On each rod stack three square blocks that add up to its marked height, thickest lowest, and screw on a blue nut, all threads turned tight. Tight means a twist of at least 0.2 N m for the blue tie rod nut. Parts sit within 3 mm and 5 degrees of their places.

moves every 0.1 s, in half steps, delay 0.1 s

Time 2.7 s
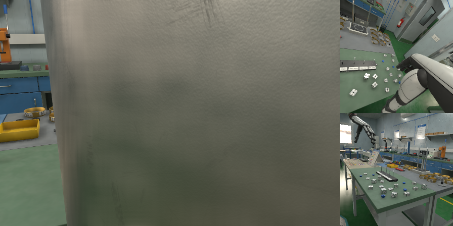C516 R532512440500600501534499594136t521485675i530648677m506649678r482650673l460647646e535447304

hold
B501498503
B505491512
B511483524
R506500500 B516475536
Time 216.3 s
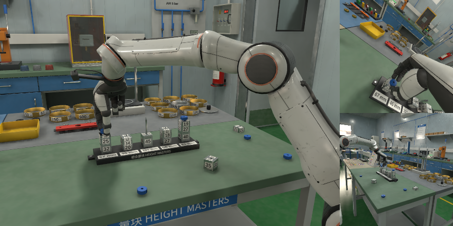C516 R444579481500600501463499593025t522542677i533588678m509590678r486557594l470555585e550517398

Ri501502500
hold
hold
R504498500500472500500i500501500
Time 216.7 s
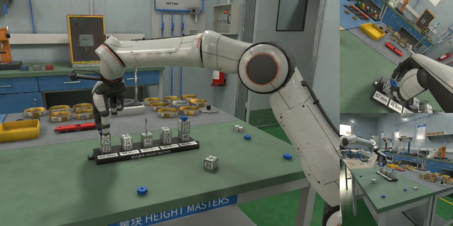C516 R444579481499600502463498593026t522542677i534590678m509590678r486557594l470555585e550517397

R504498500500442500500
R504496500500436500500
R502496500500438502500
R502496500500440502500
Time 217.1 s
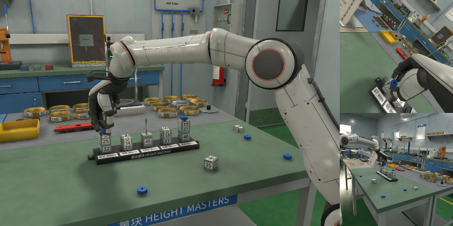C516 R444580480500600502427499568027t522542677i534591678m509590678r486557594l470555585e555515399

R504496502498442502500
R504496500498442502500
R504496500498438504500
R502498500498444504500t500503500i500498500m500497500
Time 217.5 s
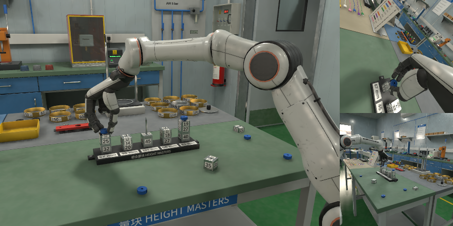C516 R444579481500600503404499529027t522542677i534591678m509590678r486557594l470555585e554518406

R502500502498466502500t500505500i500496500m500496500
R502502500m500496500
R502500498498502502500t499499500i500496500m500496500
R502500498498508502500i500496500m500496500
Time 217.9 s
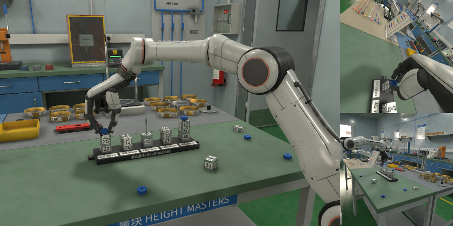C516 R444580481499600502401499515021t522544677i534587678m509586678r486557594l470555585e553520409

R502500498500512500500i500496500m500501500
R502498500500516500500i500495500
R502498498500526500500t501511498i499497499m500496499r500500499l500500499
R504498500500536500500t502525492i498491496m500488495r500500496l500501497
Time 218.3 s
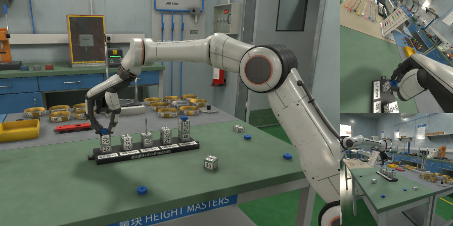C516 R444580481499600501404499529020t521544677i534583678m509586678r486557594l470555585e554518406

R504498500502544500500t504537486i496484493m499482492l501500496
R502498500502552500500t505538485i496482493m499481491r500500496l501501496
R502496500502556500500t507537485r500500496l501501496
R502496500502556500500r500500496l501501496
